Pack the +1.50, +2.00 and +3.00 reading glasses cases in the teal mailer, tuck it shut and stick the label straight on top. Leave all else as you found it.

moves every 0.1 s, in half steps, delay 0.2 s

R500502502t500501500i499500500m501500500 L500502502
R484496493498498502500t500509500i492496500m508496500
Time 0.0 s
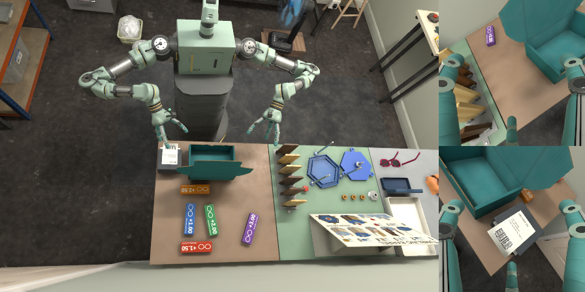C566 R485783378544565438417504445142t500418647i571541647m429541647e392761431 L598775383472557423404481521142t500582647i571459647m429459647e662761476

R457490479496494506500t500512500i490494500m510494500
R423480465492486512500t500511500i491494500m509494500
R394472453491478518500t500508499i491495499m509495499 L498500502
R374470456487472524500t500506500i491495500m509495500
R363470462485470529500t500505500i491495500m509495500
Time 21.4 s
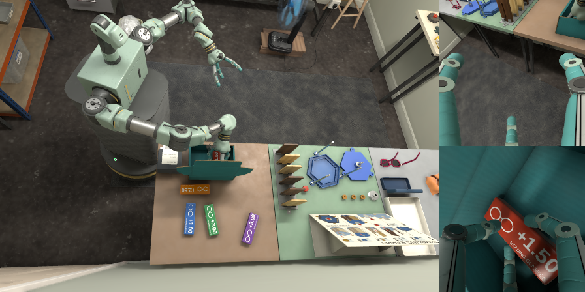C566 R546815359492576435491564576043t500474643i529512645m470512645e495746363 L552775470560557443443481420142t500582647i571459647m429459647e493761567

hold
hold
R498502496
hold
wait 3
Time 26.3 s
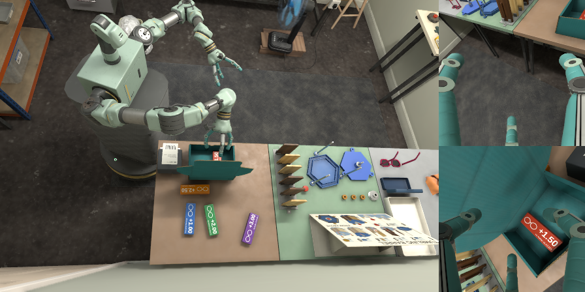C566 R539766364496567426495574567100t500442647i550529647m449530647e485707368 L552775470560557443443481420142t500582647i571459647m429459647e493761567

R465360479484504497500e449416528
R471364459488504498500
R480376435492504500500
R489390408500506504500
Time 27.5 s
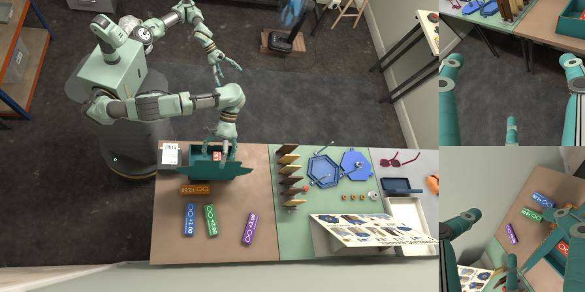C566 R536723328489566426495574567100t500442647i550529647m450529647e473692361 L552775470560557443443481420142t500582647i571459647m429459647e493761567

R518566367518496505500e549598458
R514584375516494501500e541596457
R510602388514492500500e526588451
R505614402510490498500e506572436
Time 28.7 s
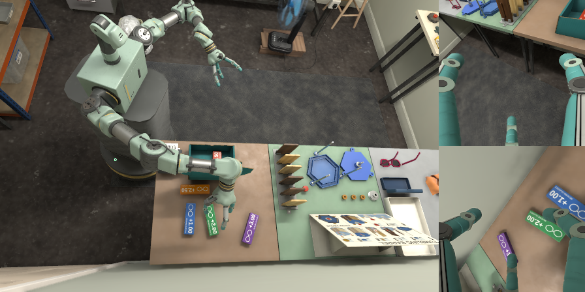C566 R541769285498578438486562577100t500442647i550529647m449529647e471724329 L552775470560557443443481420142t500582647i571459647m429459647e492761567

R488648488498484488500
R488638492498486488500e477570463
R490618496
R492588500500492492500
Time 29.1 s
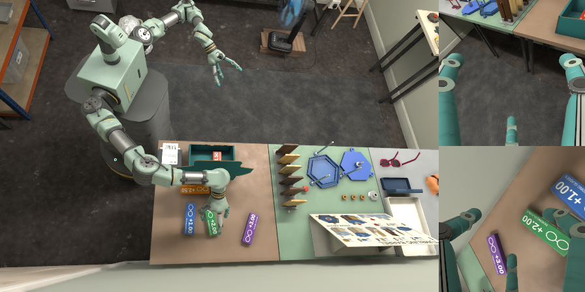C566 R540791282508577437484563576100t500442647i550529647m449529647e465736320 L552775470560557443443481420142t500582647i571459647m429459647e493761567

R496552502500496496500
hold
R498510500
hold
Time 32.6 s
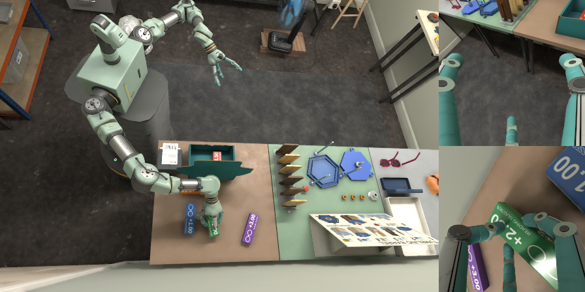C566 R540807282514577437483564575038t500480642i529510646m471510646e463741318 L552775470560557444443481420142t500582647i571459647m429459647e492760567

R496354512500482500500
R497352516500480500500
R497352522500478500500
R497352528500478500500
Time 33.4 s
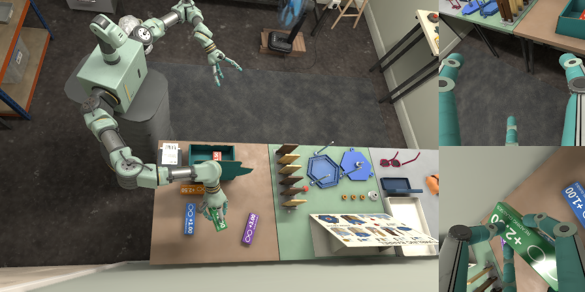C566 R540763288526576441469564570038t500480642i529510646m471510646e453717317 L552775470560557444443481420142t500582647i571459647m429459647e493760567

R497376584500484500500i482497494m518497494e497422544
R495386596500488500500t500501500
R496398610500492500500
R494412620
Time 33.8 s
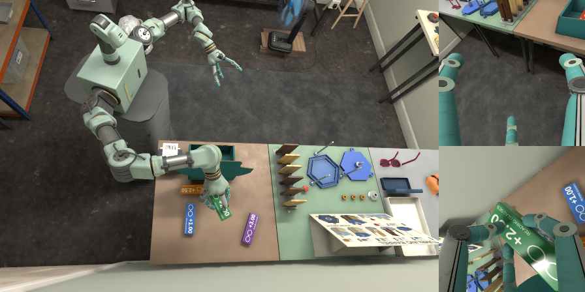C566 R540743298531576444462564567038t500480642i529510646m471510646e452706323 L552775470560557444443481420142t500582647i571459647m429459647e493761567

R494426630
R492440636
R493454642500504500500t500499500
R491470646500508500500i483497495m517497495
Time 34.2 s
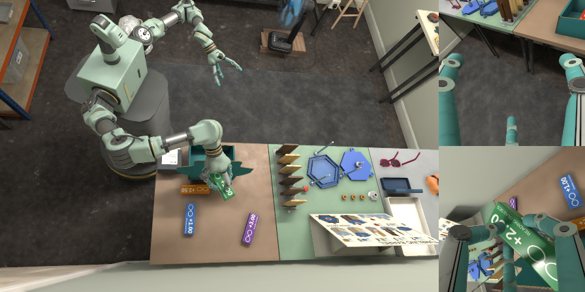C566 R540730314533576445461565566038t500481642i529510646m471510646e453698329 L552775470560557444443481420142t500582647i571459647m429459647e493761567

R491486648500512500500
R489506648500514500500
R487530643502518500500i482497494m518497494
R482554633502522500500t500501500
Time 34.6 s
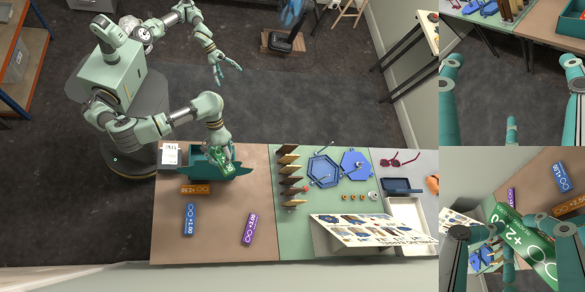C566 R539724339531576443463565567038t500480642i529510646m471510646e458689344 L552775470560557444443481420142t500582647i571459647m429459647e493761567

R478584613502526500500
R475608589500530500500
R474628559500530500500
R475640531500530500500
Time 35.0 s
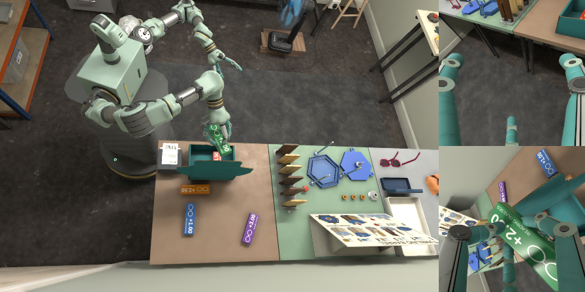C566 R537732359524576440471565571038t500481642i529510646m471510646e466689354 L552775470560557443443481420142t500582647i571459647m429459647e493761567

R474646507502528500500t500499500
R474648489502528500500i483497495m517497495
R473648477502526500500
R475646469500524500500i482497494
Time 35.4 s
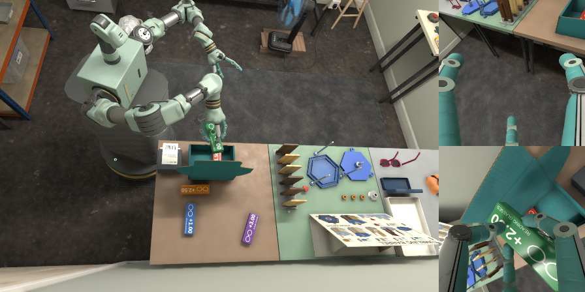C566 R533753365515576437483565574038t500480642i529510646m471510646e474698354 L552775470560557443443481420142t500582647i571459647m429459647e493761567

R477644465500522500500m518497494
R479638463500520500500t500501500
R481620467500516500500
R485596472500512500500
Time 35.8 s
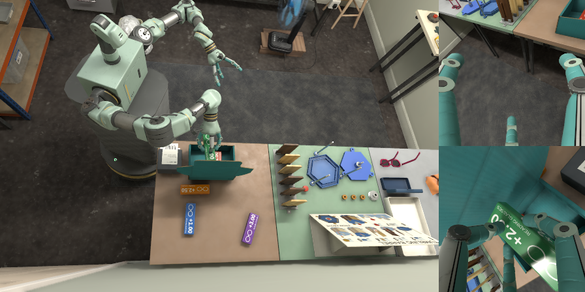C566 R530775360506576436493565576038t500480642i529510646m471510646e480711349 L552775470560557443443481420142t500582647i571459647m429459647e493761567

R489562484
R494534492502504500500
Rt500499500
Ri483497495m517497495
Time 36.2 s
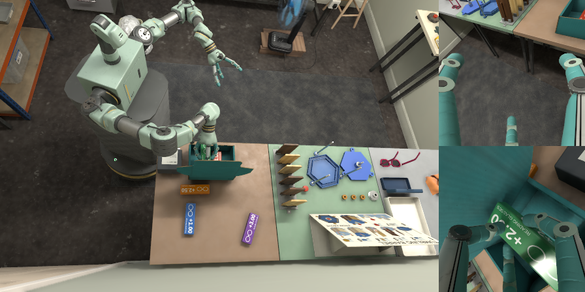C566 R528789356502576435498565576038t500481642i529510646m471510646e482720346 L552775470560557444443481420142t500582647i571459647m429459647e493761567

hold
hold
Ri482497494m518497494
Rt500501500
R498500498
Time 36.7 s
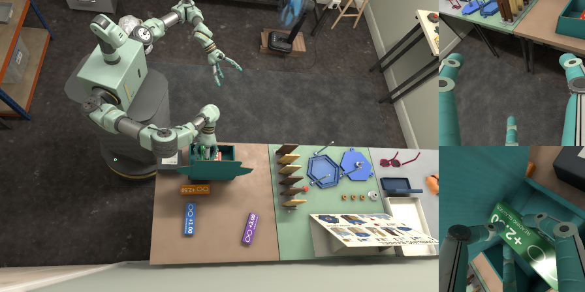C566 R528790356502577436498564577038t500481642i529510646m471510646e482720346 L552775470560557443443481420142t500582647i571459647m429459647e493761567

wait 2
R498522490500498500500
R498546486500496500500t500499500
R497574484i483497495m517497495
R498590490
R498592494
R498586498t500501500i482497494m518497494
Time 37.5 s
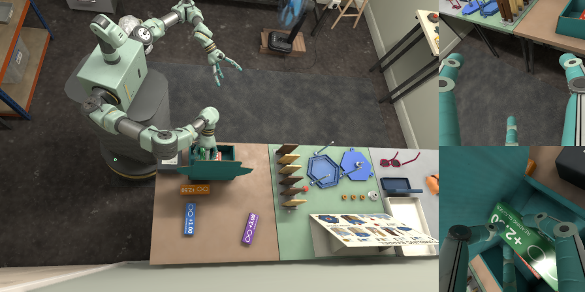C566 R528797354502577436497564577038t500480642i529510646m471510646e483726344 L552775470560557443443481420142t500582647i571459647m429459647e493761567

R498568500
R498554498m518496494
R498540498
R496534498t500499500
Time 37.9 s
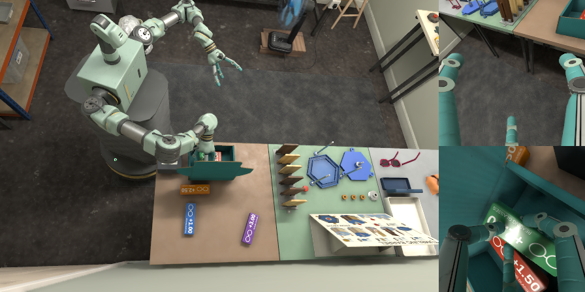C566 R528809354502576436497564576038t500481642i529510646m471510646e485734344 L552775470560557443443481420142t500582647i571459647m429459647e493761567

R496524500i483497495m517497495
hold
R498506500
Ri482497494m518497494
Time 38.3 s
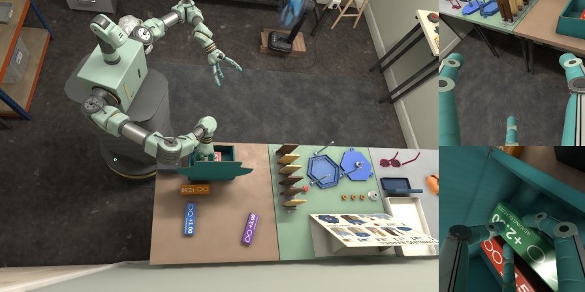C566 R528814354502577436497564577038t500480642i529510646m471510646e486737344 L552775470560557443443481420142t500582647i571459647m429459647e493761567

Rt500501500
hold
Rt500500501i484495494 L500498498t500496500i496502500m504502500
Rt500491503i493500498m509502498 L510484500508506496500t500488500i489506500m511506500
Rt500474504i508511501m492511501 L522468499516512491500t500488500
R498504498t500465503i519519501m480518501 L532454499526520487500t500490500i491506500m509506500
Rt500471501i522517500m477517500 L536448499534524485500t500493500i491506500m509506500
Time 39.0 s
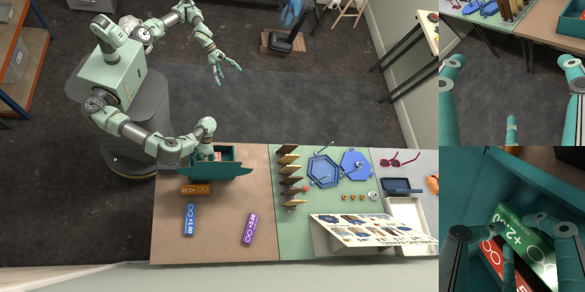C566 R528815354503577436497564577042t500476644i530510646m471510646e486738344 L553774470559557444442483421132t500574647i564463647m436463647e494760566

Ri517512500m479515499 L534446497537526481500t500495500i490506500m510506500
R498496498i507505499m491507499 L530446497539526479500t500495500i496502500m504502500
R498470500t500498500i501502500m498502500 L526444495539526479500t500494500i496502500m504502500
R498440500m502499500 L524444495539526479500t500499500i499500500m501500500
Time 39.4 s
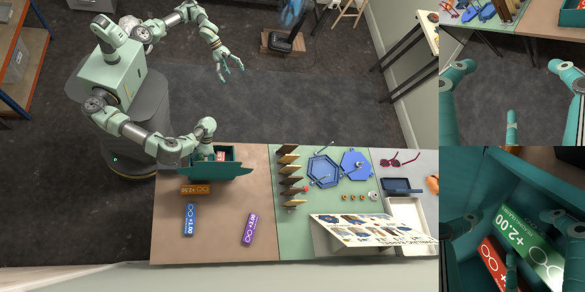C566 R528815354503577436497564577099t500443646i550528647m449529646e486738344 L558766470558562446432501427109t500565647i553470647m447470647e500756561

R498412500 L524440495539526481500t500496501i487508500m513508500
R498400498 L524438493540524485500t500500499i498501500m502501500
R498396500500496500500 L522438493536522487500t500498500i498501500m502501500
R498398504500488500500 L520442493530518491500t500498499i505497499m495497499
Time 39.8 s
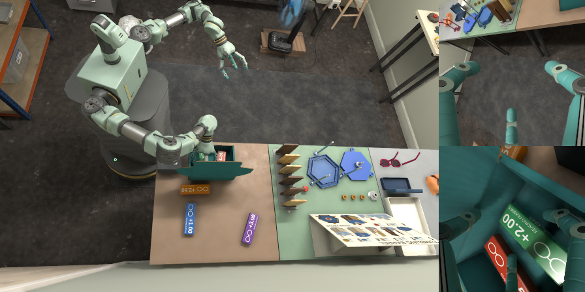C566 R528806354503577436497564577100t500442646i550529647m449530646e484730344 L563758470557566452423522440097t500561647i547473647m453473647e506749556

R500404514500476500500 L512458494520512493500
R503410524502462500500 Lt500498500i502499500m498499500
R507418532502454500500
R509424538502450500500e472454491
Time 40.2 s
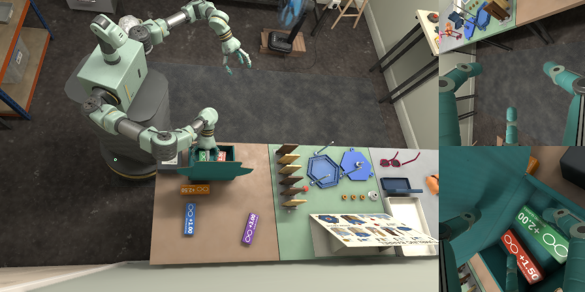C566 R528791355507577436491564576100t500442646i550529647m449529646e480718343 L566749469556570457420534452099t500559646i550471646m450471646e510743551

R511428542502448500500
R511430544502448500500
R511426544500448500500
R511424542498448500500
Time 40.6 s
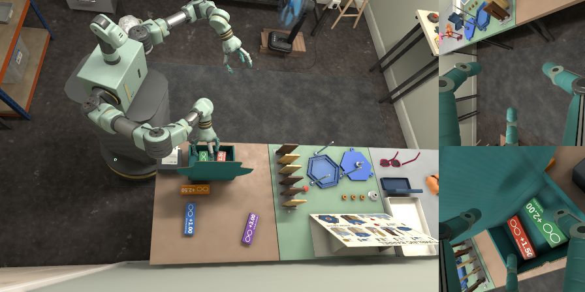C566 R531779361523577441471563572100t500442646i550529647m449529646e476711342 L566749469556571457420535452100t500558647i550471647m450471647e510743551

R509420538494448498500
R507420534490448496500
R505426528490448496500
R501436522490448496500
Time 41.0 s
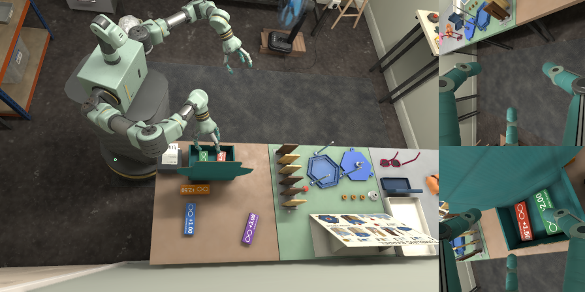C566 R533767368539577449453564561100t500442646i550529647m449529646e471704341 L566749469557570457420535452100t500558647i550471647m450471647e510743551

R498450514494450496500
R498462510496448496500
R498470508498448496500
R498476506500448496500
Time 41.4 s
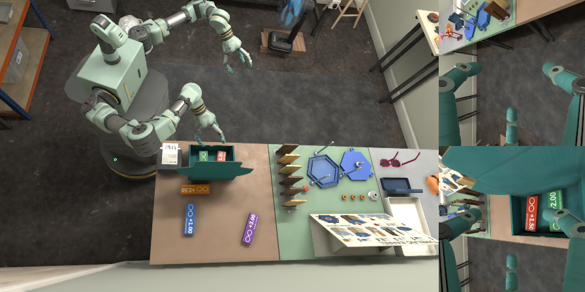C566 R534757372553573458440568542100t500442646i550529647m449529646e465701337 L566749469557570457420535452100t500558647i550471647m450471647e510743551

R496480508502448496500
R496482508502448496500
R496482508504448496500
R498482508502450496500
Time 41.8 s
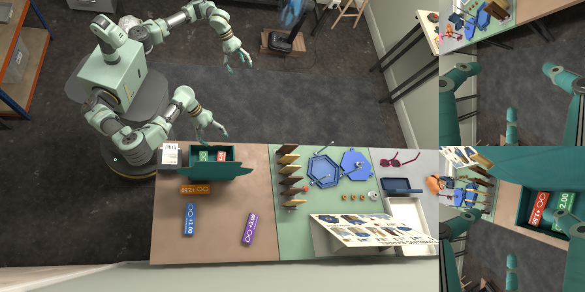C566 R535753373563572472433569527100t500442646i550529647m449529646e460703331 L566749469556570457420535452100t500558647i550471647m450471647e510743551

R498484508502458496500
R498486510502466496500
R498490508502478498500
R498494504502488498500
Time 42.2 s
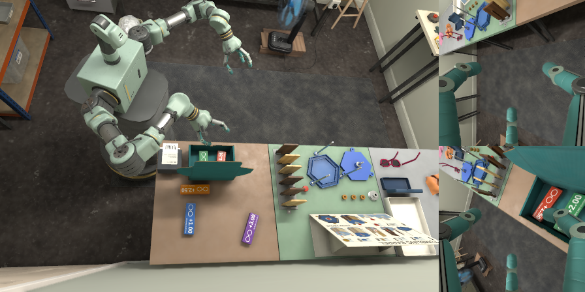C566 R535750375570571492429570507100t500442646i550529647m450529646e453709322 L566749469557571457420535452100t500558647i550471647m450471647e510743551

hold
hold
hold
hold
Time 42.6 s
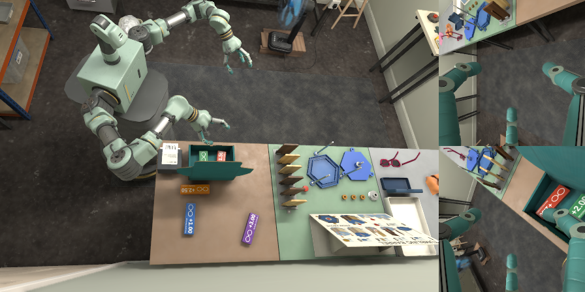C566 R535749376571571497429571502100t500442646i550529647m450529646e452710321 L566749469557571457420535452100t500558647i550471647m450471647e510743551

hold
R496504500
L496502500
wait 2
R498502500
hold
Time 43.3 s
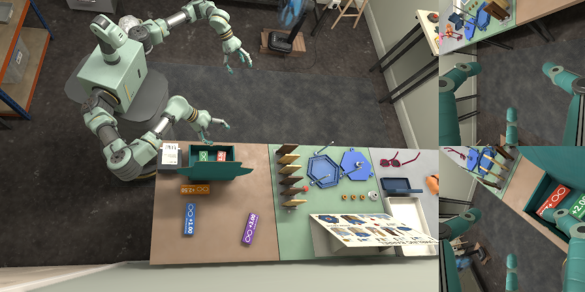C566 R535749376571571497429571503100t500442646i550529647m450529646e452710321 L566749469557570457420535452100t500558647i550471647m450471647e510743551

hold
R498498500 L498498498
R498490500e500484504 L498490498e504486496
R498478500e500470504 L498478498e504474496
R498464500e502456502 L498462500e504458496
R496450498e502446502 L496448500e504446496
R496438498e502440502 L496436500e504438494
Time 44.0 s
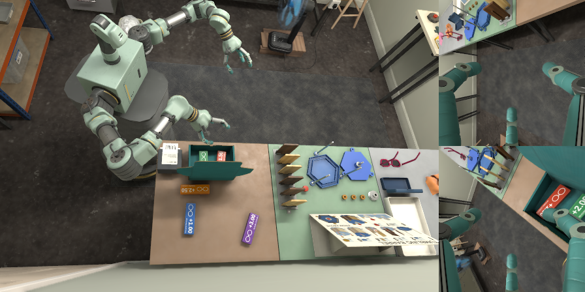C566 R535748377571571497429571503100t500442646i550529647m450529646e452708321 L566748469556571457420535452100t500558647i550471647m450471647e510742551

R496432498e500436502 L496432500e506434494
R496430498e502436504 L498430498e506432492
R498434500e502436504 L498436498e504434494
R498442500e504440502 L498442498e504438496
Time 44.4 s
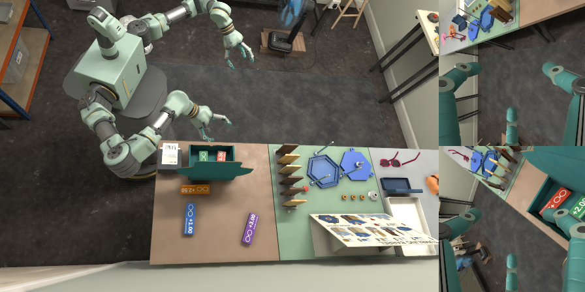C566 R535739376571571497429571503100t500442646i550529647m450529646e452700321 L566739469557570457420535452100t500558647i550471647m450471647e510733551

R498442500e504440502 L496442500e504438496
R498442500e504440502 L496440500e504438496
R496440500e502438502 L496438500e504436496
R496440500e502440502 L498440500e504438496
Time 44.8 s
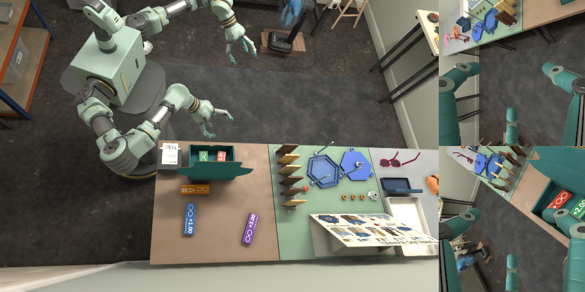C566 R535728377571571497429571503100t500442646i550529647m450529646e452688321 L566728469557571457420535452100t500558647i550471647m450471647e510721551

R496442500e502440502 L498442500e504438494
R498444498e504442502 L498444500e504440496
R498442498e504440502 L496442498e504438496
R498440498e504440502 L496440498e504436496
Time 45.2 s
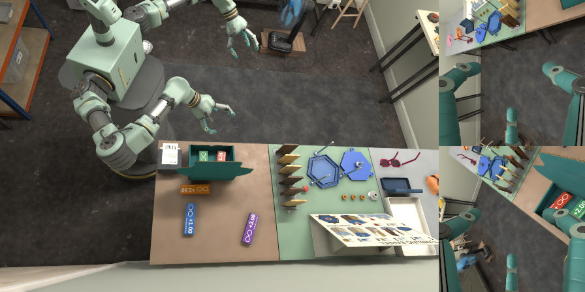C566 R535718377571571497429571503100t500442646i550529647m450529646e452678321 L566718469557571457420535452100t500558647i550471647m450471647e510712551

R496440498e504440502 L496440498e504438496
R496442500e504440502 L498442500e504438496
R496448500e504442500 L498446500e504442496
R496458500e506448500 L498456500e502448498
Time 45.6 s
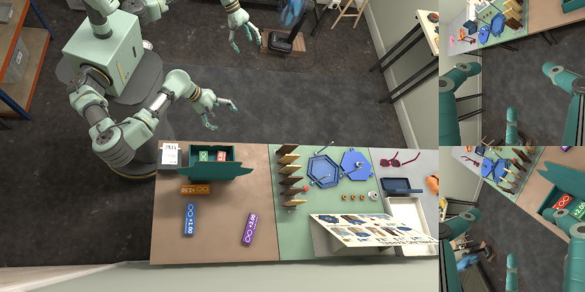C566 R535710376571571497429571503100t500442646i550529647m450529646e452671321 L566710469557571457420535452100t500558647i550471647m450471647e510705551

R498472500 L496470500
hold
hold
L498500498
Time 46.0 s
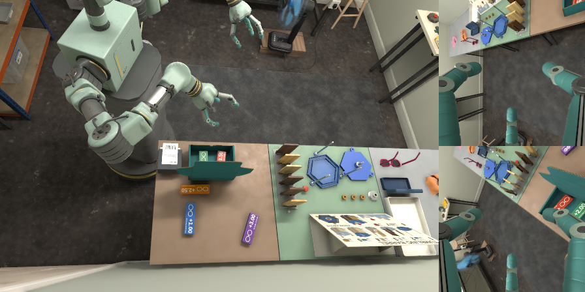C566 R535703377571571497430571503100t500442646i550529647m450529646e452663321 L566703469557571457420535452100t500558647i550471647m450471647e510696551

hold
hold
hold
hold
B500502497
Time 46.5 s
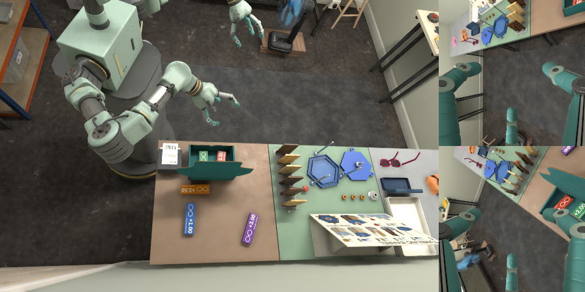C566 R535702377571571497429571503100t500442646i550529647m450529646e452662321 L566702469557571457420535452100t500558647i550471647m450471647e510696551

B501505491
B503509483
R498500502 B504513475
B505517468
B507520461
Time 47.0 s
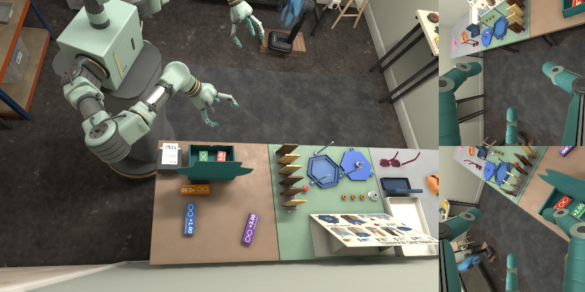C566 R534702375571570495430571505100t500442646i550529647m450529646e449662322 L567702466555570456418536455100t500558647i550471647m450471647e516696550

B508524454
B509527447
B510530441
B512533435
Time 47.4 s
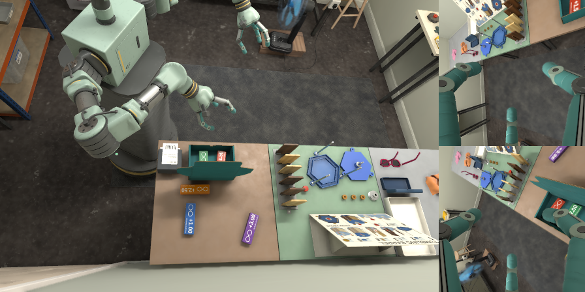C566 R531702369570571488431571513100t500442646i550529647m450529646e439662326 L574702456550571450414535464100t500558647i550471647m450471647e533696544

B513536430
B514539425
B514540421
B515542417
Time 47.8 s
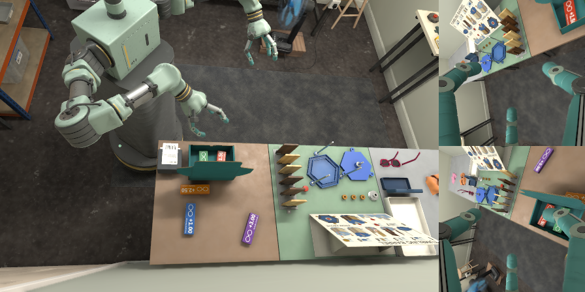C566 R525702361567570477433571523100t500442646i550529647m450529646e429662332 L581702440541570442409535478100t500558647i550471647m450471647e552696535

B516544414
B517546411
B517546409
B518546408
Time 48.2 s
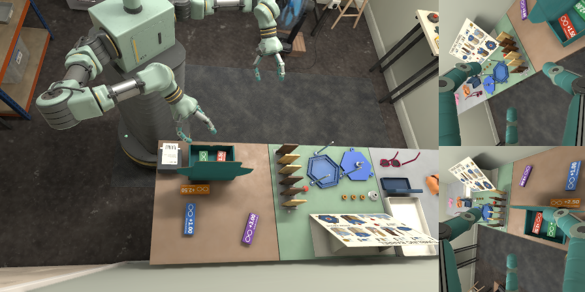C566 R514702352560571462440571538100t500442646i550529647m450529646e415662345 L587702417527571435406535499100t500558647i550471647m450471647e580696516

B518547407
L496500500 B518547407
B517547408
B517546410
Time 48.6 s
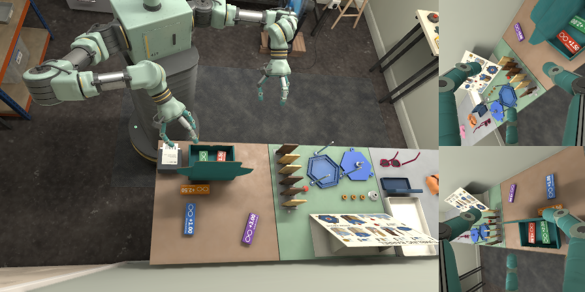C566 R501702345549571448452571551100t500442646i550529647m450529646e403662363 L588702389510570430409535522100t500558647i550471647m450471647e605696486

B517545412
B516544414
B515542417
B514540421
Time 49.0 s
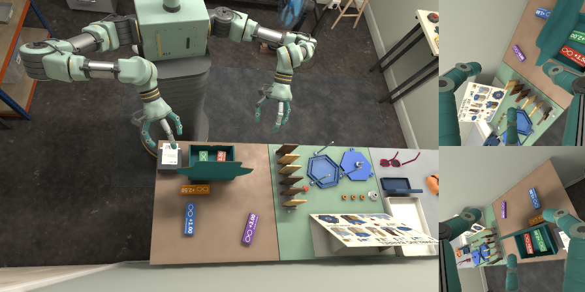C566 R484702341532571437468571563100t500442646i550529647m450529646e394662388 L580702359490570430419535547100t500558647i550471647m450471647e625696444

B514538425
B513536430
B512533435
B510530442
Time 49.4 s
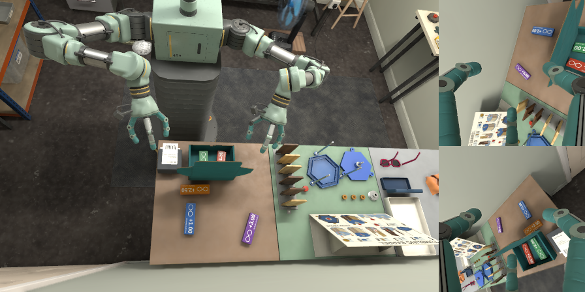C566 R470702341518571431482571568100t500442646i550529647m450529646e393662407 L568702339475571434431535563100t500558647i550471647m450471647e630696412

B509527448
B507524454
B506520461
B505516469
